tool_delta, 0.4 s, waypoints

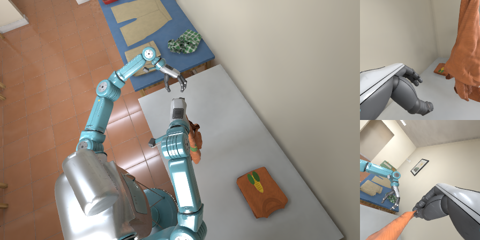R -82 686 400, 4 87 50, 7 -50 86, 0, tips 13 43 125, 21 47 125, 5 51 126. L -136 914 656, 5 88 -47, -98 12 13, 57, tips 15 -11 125, 21 -82 126, 4 -83 125. Base. Camera 2118, -11 88 46, 99 12 0

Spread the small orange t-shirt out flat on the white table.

R521495497500503494501t508538478i496476487m500485492 L522483523491499519501t500500500i500500500m500500500
